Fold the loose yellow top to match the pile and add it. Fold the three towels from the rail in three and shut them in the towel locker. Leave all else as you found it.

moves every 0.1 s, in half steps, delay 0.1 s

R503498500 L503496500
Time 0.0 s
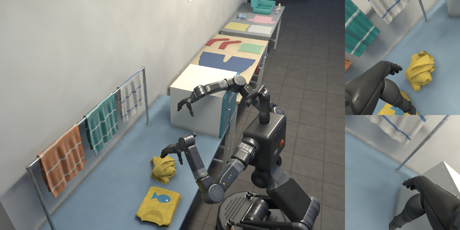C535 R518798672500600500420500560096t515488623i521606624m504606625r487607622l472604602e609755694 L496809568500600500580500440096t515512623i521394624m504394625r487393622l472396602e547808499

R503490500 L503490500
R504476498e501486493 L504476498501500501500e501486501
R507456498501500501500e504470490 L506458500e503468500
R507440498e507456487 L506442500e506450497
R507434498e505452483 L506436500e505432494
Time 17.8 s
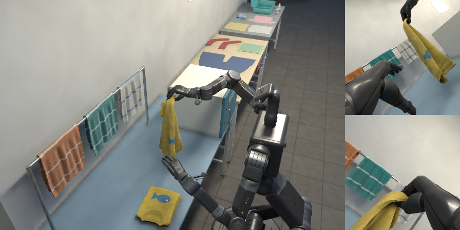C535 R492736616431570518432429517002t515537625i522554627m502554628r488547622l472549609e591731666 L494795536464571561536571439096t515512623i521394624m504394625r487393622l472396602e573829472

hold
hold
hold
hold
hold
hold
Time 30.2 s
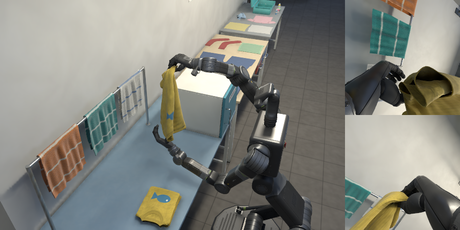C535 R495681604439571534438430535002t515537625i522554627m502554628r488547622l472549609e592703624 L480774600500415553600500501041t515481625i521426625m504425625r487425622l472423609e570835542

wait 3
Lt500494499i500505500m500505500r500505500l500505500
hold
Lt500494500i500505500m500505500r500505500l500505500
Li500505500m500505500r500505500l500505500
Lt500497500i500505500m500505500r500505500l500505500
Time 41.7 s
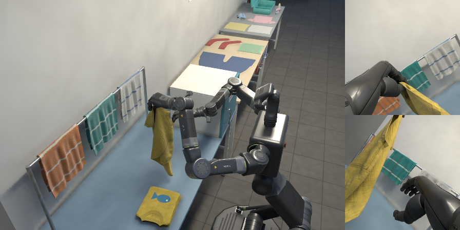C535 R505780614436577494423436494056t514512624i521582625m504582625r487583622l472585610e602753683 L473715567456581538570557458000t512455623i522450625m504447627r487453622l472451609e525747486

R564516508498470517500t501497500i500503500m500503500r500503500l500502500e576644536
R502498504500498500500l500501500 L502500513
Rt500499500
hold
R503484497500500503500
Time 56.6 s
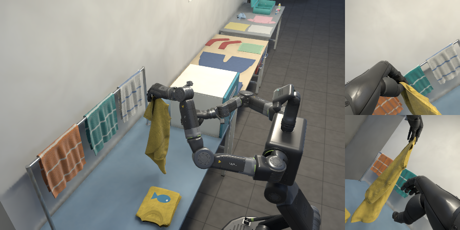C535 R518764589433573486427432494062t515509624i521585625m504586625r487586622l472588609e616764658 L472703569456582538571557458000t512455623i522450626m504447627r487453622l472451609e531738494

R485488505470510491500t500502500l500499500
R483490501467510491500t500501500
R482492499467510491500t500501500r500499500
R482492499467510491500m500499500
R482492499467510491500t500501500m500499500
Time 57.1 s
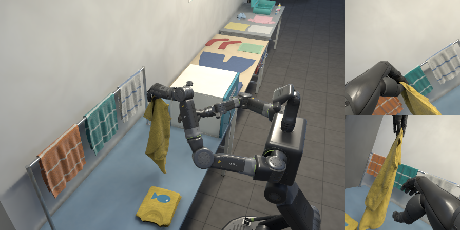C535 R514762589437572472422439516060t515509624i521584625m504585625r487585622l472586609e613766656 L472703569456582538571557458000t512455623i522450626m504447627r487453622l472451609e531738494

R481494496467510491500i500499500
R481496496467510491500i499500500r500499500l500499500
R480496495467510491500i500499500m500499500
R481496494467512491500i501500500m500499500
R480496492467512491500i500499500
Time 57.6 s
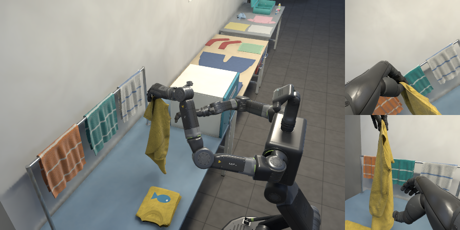C535 R508761588440567456420454540059t515510624i521584625m504584625r487584622l472585609e609770651 L472703568456582538571557458000t512455623i522450626m504447627r487453622l472451609e531738494

R481498491467510491500t500501500r500499500l500499500
R481498491466510493500i500498500m500499500
R481500491466510493500i501500500m500499500
R480500489467510491500i500499500
R480500489467510491500
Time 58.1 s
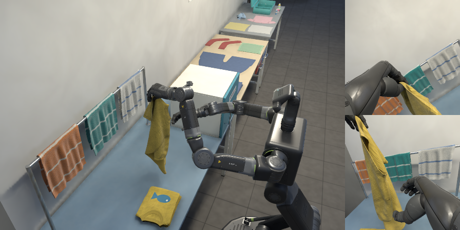C535 R503761586440558445422472556057t515511624i521583625m504583625r487583622l472584609e605774647 L472703568456582538571557458000t512455623i522450626m504447627r487453622l472451609e531738494

R480498486474508492500
R481502485483506495500
R480504481491504497500
R478508477
R476512472
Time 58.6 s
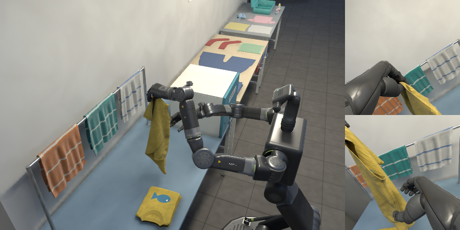C535 R497762582440550438424488564057t515511624i521582625m504582625r487583622l472584609e599776640 L472703568456582538571557458000t512455623i522450626m504447627r487453622l472451609e531738494

R475514471
R478516471
R479514475
R484512479
R488508483
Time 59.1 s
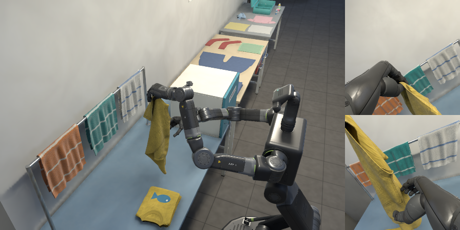C535 R492766576440550438424488564056t515511624i521582625m504582625r487583622l472584609e596777635 L472703568456582538571557458000t512455623i522450626m504447627r487453622l472451609e531738494

hold
hold
hold
hold
hold
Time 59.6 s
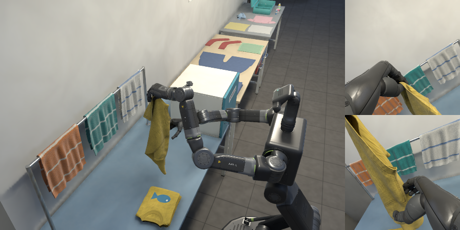C535 R490767573440550438424488564056t515511624i521582625m504582625r487583622l472584609e594778633 L472703568456582538571557458000t512455623i522450626m504447627r487453622l472451609e531738494

R503496500
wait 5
Rt500503500i500497500m500497500r500497500l500497500
Rt500505500i500495500m500495500r500495500l500495500
Ri500495500m500495500r500495500l500495500
Rt499505500i500495500m500495500r500495500l500495500
Ri500495500m500495500r500494500l500495500
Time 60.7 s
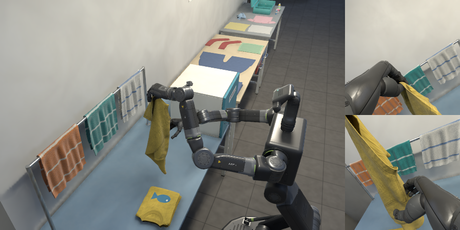C535 R490767573439550438424488564048t516515624i521578626m504578625r487579622l472580609e594778633 L472703568456582538571557458000t512455623i522450626m504447627r487453622l472451609e531738494

Rt500504500i500495500m500495500r500494500l500495500
Rt500504500i500495500m500495500r500494500l500495500
Rt500504500i500495500m500495500r500494500l500495500
Rt500504500i500494500m500495500r500494500l501495500
Rt500504500i500494500m500495500r500494500l501495500
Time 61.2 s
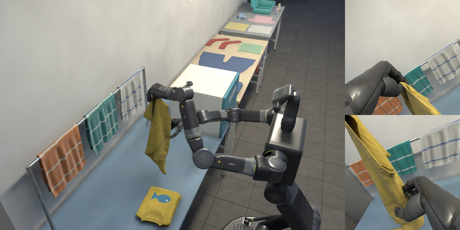C535 R490767573440550438424488564035t515521624i521570626m504570625r487570622l472572609e594778633 L472703568456582538571557458000t512455623i522450626m504447627r487453622l472451609e531738494

Rt500504500i500494500m500495500r500494500l500495500
Rt500504500i500494500m500495500r500494500l500495500
Rt500504500i500494500m500495500r500494499l500495500
Rt500504500i500494500m500495500r500494499l500495500
Rt500505500i500494500m500495500r500494500l500495500
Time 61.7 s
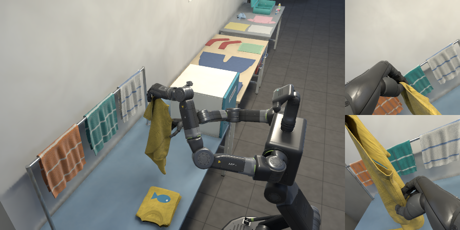C535 R490767573440550438424488564020t515526624i521561626m504562625r487560622l472564609e594778633 L472703568456582538571557458000t512455623i522450626m504447627r487453622l472451609e531738494

Rt500505500i500494500m500495500l500495500
Rt500505500i500494500m500495500r500495500l500495500
Rt500505500i500493499m500495500r500494500l500495500
Rt500505500i500493498m500494500r500494500l500495500
Rt500505500m500494500r500495500l500495500
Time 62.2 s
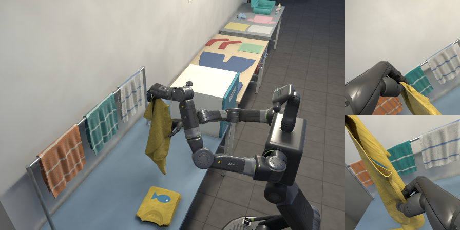C535 R490767573439550438424488564004t515534624i521552626m504554626r487551622l472556609e594778633 L472703568456582538571557458000t512455623i522450626m504447627r487453622l472451609e531738494

Rt500506500m500494500l500495500
Rt500507499
Rt500508499m500497499
Rt501512496i499494498m500496498
Rt503529488i498485494m501491495
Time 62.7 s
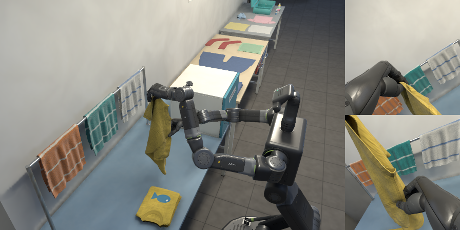C535 R490767573440550438424488564000t515537625i521551626m504548626r487547622l472549609e594778633 L472703568456582538571557458000t512455623i522450626m504447627r487453622l472451609e531738494

Rt506543476i497476488m501487492
Rt507546472i497474486m501486491
hold
Ri497473486
hold
Rt506545472
hold
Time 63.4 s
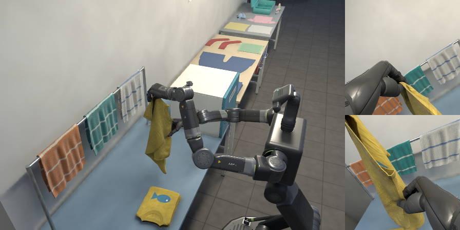C535 R490767573440550438424488564000t515539625i521551626m504548626r487547622l472549609e594778633 L472703568456582538571557458000t512455623i522450626m504447627r487453622l472451609e531738494

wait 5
R510496507504498501500 L508500500
R517494516507494501500 L513502498497500500500
R526490527514492502500 L518504495496500499500
R534488534520490502500 L522506494494498497500
R541486541524488501500 L528510493494498497500
R545482545527486501500 L529512492494498497500
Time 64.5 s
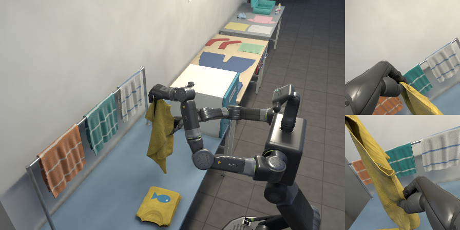C535 R494766578442555440422482560000t515539625i521551626m504548626r487547622l472549609e597776639 L475704567457583536571556457000t512455623i522450626m504447627r487453622l472451609e531738493

R545480545528484502500 L532514489494500497500
R545480542528484502500 L532516489494500497500
R545480542528484502500 L532518489493500499500
R547476541528484502500 L534518490491498497500
R547476541528484502500 L535518489493498496500
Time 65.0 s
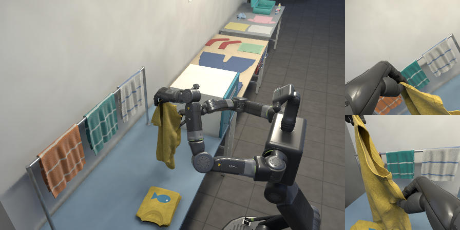C535 R504762588448567447416469544000t515539625i521551626m504548626r487547622l472549609e607768651 L482708565458585532572553455000t512455623i522450626m504447627r487453622l472451609e530741490

R545474540527486503500 L535518489493498496500
R544474538526486502500 L535520489494500497500
R545474534527486501500 L535522489494500497500
R543472533527492498500 L536524488494498497500
R545472531525498496500 L535524486494498495500
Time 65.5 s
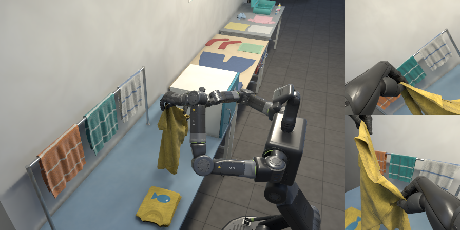C535 R516757599453578459412459523000t515539625i521551626m504548626r487547622l472549609e618758660 L490714562460588527574548453000t512455623i522450626m504447627r487453622l472451609e530744487

R545470531524506492500 L536524488494498495500
R545468531522512491500 L536526488496498493500
R545466528521516489500 L539530487496498493500
R543464527521516489500 L539530487496496493500
R543462524522516488500 L539530487496496493500
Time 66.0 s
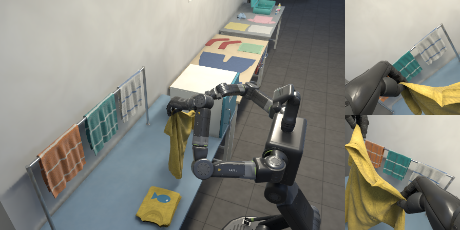C535 R525751607455586476411460522000t515539625i521551626m504548626r487547622l472549609e623750663 L498721560463590523577543453000t512455623i522450626m504447627r487453622l472451609e530747486

R545460525522516488500 L541534489496496493500e500512486
R543458524521516489500 L541536489496498493500e501504476
R543458524521516489500 L542536487497498494500e502498469
R542458520521516489500 L539532487497498494500e503490467
R537462516518514490500 L535530489497498494500e503490470
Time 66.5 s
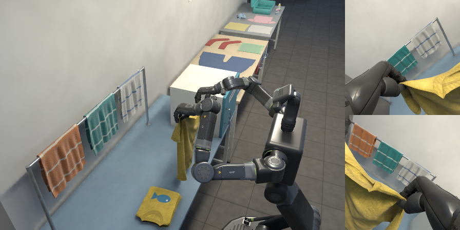C535 R536742614462592497411464527000t515539625i521551626m504548626r487547622l472549609e624739663 L507730557467593519580538454000t512455623i522450626m504446627r487453622l472451609e530749481

R529468510514510491500 L529524492497498494500e503486476
R522478509511508494500 L522520494e502494480
R511488505 Le501496490
R506494503 L507502498499500499500
L503496500
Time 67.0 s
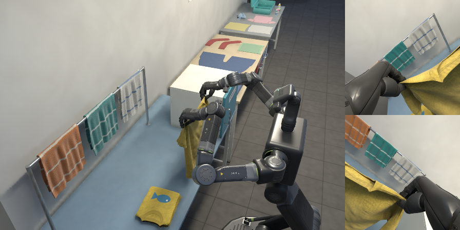C535 R542736618467594511411466531000t515539625i521551626m504548626r487547622l472549609e625732661 L514736555470594517582535454000t512455623i522450626m504446627r487453622l472451609e531747476

hold
L501498499
hold
hold
R501498496 L501498496
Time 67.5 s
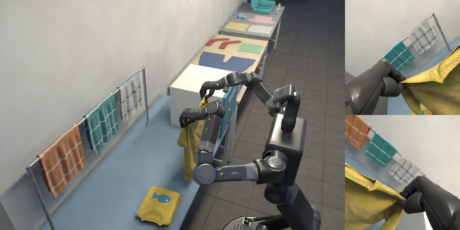C535 R542736618467594511411466531000t515539625i521551626m504548626r487547622l472549609e625732661 L514736555470594517582534454000t512455623i522450626m504446627r487453622l472451609e531747476

hold
hold
R501498499
hold
hold
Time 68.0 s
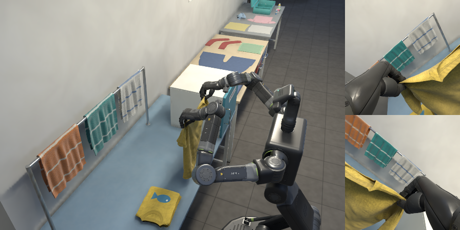C535 R542736618468594511411466531000t515539625i521551626m504548626r487547622l472549609e624732661 L513736555470594517582534454000t512455623i522450626m504446627r487453622l472451609e531747476

hold
hold
B498503500
B493513500
B485527500
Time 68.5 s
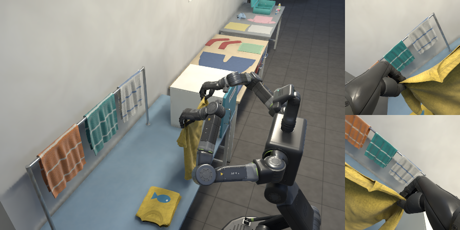C535 R542736618468594511411466531000t515540625i521551626m504548626r487547622l472549609e624732661 L513736555470594516582534454000t512455623i522450626m504446627r487453622l472451609e531747475

B478539500
B475545501
B476544501
B479537500
B486524500
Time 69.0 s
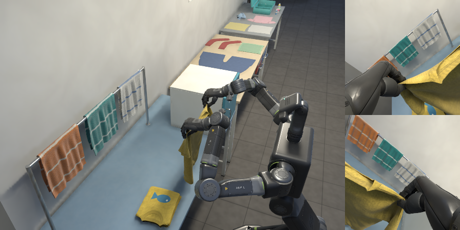C535 R544735591467594512411465530000t515540625i521551626m504548626r487547622l472549609e626732635 L516735528470594517582534454000t512455623i522450626m504446627r487453622l472451609e533747449

hold
hold
hold
hold
hold
